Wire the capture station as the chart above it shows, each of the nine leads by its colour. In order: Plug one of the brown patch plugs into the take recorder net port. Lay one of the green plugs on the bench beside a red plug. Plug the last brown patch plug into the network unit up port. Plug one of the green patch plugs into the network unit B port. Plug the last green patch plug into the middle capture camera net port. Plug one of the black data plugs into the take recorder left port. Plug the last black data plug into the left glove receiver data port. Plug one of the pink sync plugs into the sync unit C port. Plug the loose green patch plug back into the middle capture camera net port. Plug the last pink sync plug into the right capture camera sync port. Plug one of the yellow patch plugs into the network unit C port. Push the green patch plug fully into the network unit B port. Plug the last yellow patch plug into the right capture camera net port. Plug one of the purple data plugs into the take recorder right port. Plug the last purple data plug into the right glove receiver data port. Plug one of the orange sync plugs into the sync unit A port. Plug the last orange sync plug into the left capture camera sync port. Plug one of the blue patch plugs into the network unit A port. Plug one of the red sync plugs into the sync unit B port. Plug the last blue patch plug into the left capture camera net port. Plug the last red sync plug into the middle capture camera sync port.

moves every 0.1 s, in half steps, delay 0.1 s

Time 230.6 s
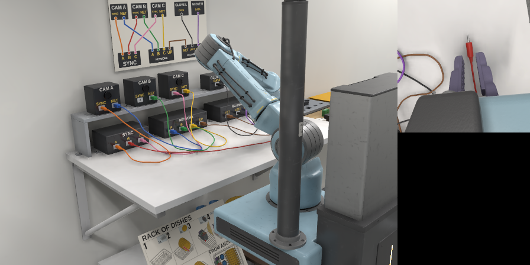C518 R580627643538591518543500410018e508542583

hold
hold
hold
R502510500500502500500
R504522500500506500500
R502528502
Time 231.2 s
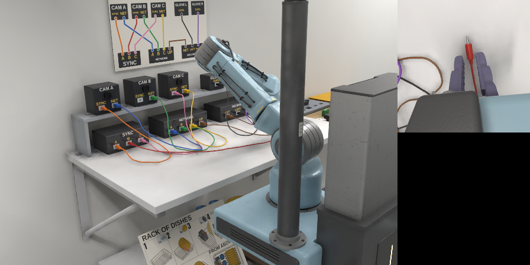C518 R581630643538591517541500409018e508544585

R500524500
R500520500
R500516500
R500510500
hold
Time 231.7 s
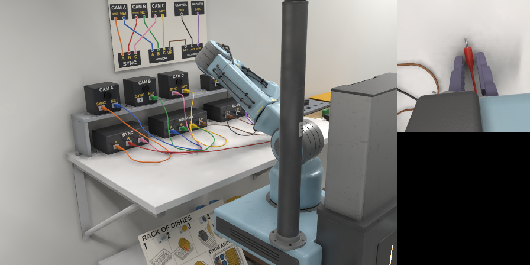C518 R581636643539591517539500408018e508548588

hold
R500500500500500500482
hold
hold
hold
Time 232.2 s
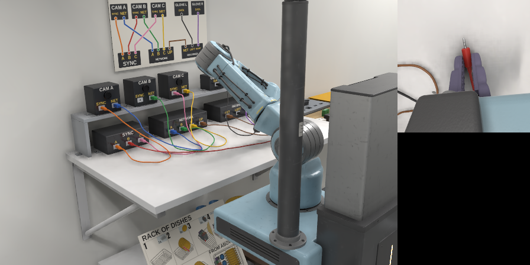C518 R581636643539591517539500408011e508548588

hold
hold
R498496500
R494484498500496500500
R484470497500490500500
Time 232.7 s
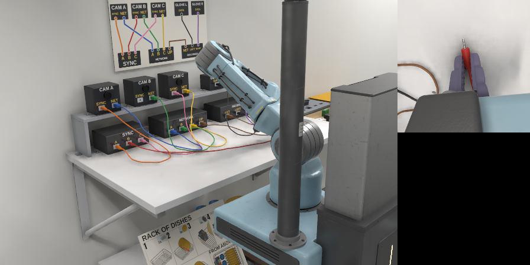C518 R581636643539591517540500408010e508548588

R468456494500482500500
R453450491500474500500
R441448487500468498500
R433450488500464500500
R425458486500462500500
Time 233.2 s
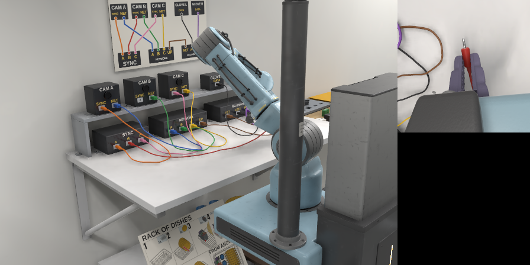C518 R569623641534590525560500420010e506536576

R425464484500464500500
R419470483500464500500e492464436
R417476483500462500500
R415478483500462500500
R415478483500464500500
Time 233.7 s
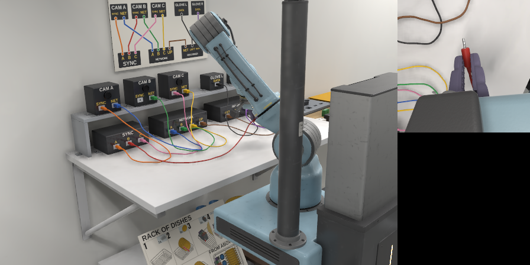C518 R547614637523590536584500446010e505524558

R415480483500464500500
R413480483500464500500
R413478481500464502500
R415480481498464502500
R415478481498462500500
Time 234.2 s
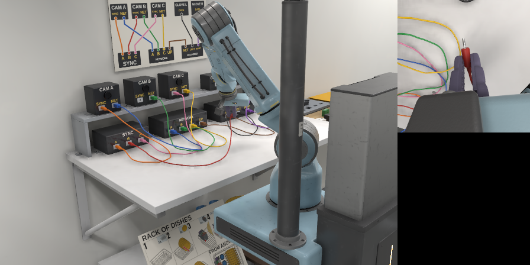C518 R523608632510590541597500477010e506517545

R415478481500464500500
R413478481500464500500e506490472
R415480481500464500500e505492478
R415480481500464500500e507492482
R415478481500464502500e509492487
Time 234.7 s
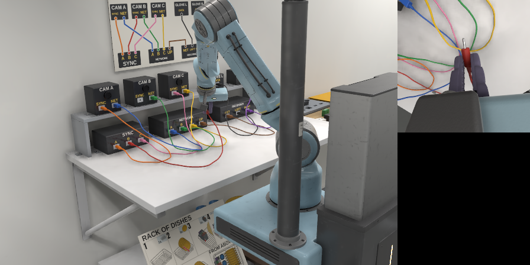C518 R499603627496591542599499512010e509514537

R415478479500462502500e508494492
R415478479500462500500e504496496
R413480481500464500500
R411480487500466502500
R406482500500466502500
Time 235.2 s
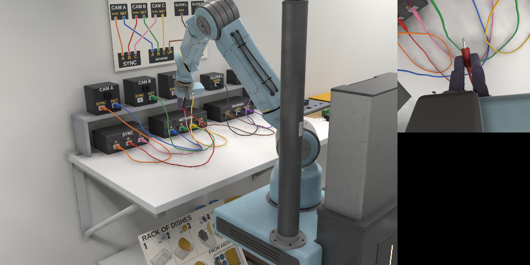C518 R475597622481591538589499546010e510513534

R401484518500470500500
R404490540500478500500
R413494555500486502500
R428500564500494502500e451558555
R440502566e455560555
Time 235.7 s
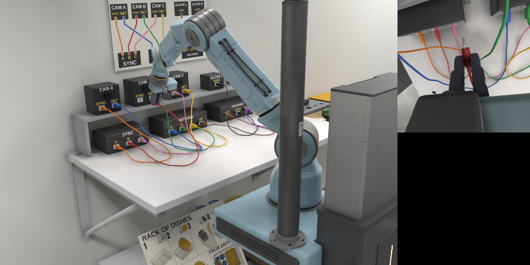C518 R450593631473591533577500564010e501521544

R457504551500500500500e469548546
R474502536e482534531
R487500519
hold
hold
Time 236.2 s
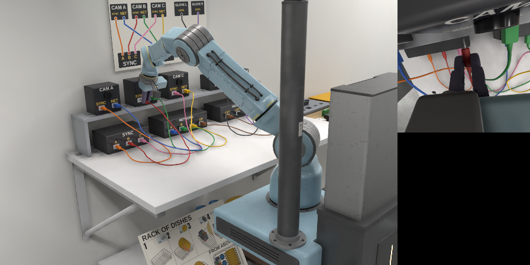C518 R441594642474591533577500564010e493533554

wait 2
R500500500
hold
R498500504
R496500506
R496500506
